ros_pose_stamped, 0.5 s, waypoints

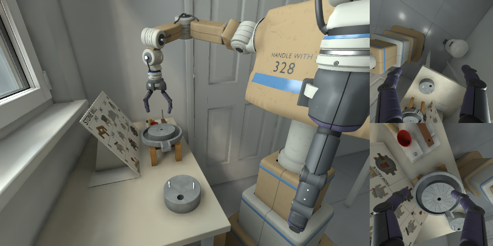R 335 -487 195, 0 1 -100, -71 70 1, 90, tips 0 -56 146, 0 50 147. L 369 159 297, 0 0 -100, 95 30 0, 126, tips 0 73 146, 0 -72 147. Base. Camera 601 226 469, -45 -79 -42, -86 51 -3
right_pose: {position: {x: 0.3347, y: -0.4874, z: 0.1954}, orientation: {x: -0.388, y: 0.922, z: 0.004, w: 0.000}}
right_gripper: {position: 0.0897}
right_thumb: {thumb_x: 0.0000, thumb_y: -0.0558, thumb_z: 0.1465}
right_index: {index_x: 0.0000, index_y: 0.0504, index_z: 0.1470}
left_pose: {position: {x: 0.3690, y: 0.1589, z: 0.2969}, orientation: {x: -0.591, y: -0.807, z: 0.001, w: 0.001}}
left_gripper: {position: 0.1261}
left_thumb: {thumb_x: 0.0000, thumb_y: 0.0731, thumb_z: 0.1462}
left_index: {index_x: 0.0000, index_y: -0.0723, index_z: 0.1468}
base: {forward: 0.0000, left: 0.0000, turn_left: 0.000}

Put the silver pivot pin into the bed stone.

right_pose: {position: {x: 0.3264, y: -0.5827, z: 0.1116}, orientation: {x: -0.388, y: 0.922, z: -0.001, w: 0.001}}
right_gripper: {position: 0.0557}
right_thumb: {thumb_x: 0.0000, thumb_y: -0.0408, thumb_z: 0.1465}
right_index: {index_x: 0.0000, index_y: 0.0289, index_z: 0.1470}
left_pose: {position: {x: 0.3691, y: 0.1595, z: 0.2969}, orientation: {x: -0.591, y: -0.807, z: 0.001, w: 0.001}}
left_thumb: {thumb_x: 0.0000, thumb_y: 0.0737, thumb_z: 0.1462}
left_index: {index_x: 0.0000, index_y: -0.0729, index_z: 0.1469}
base: {forward: 0.0000, left: 0.0001, turn_left: 0.000}
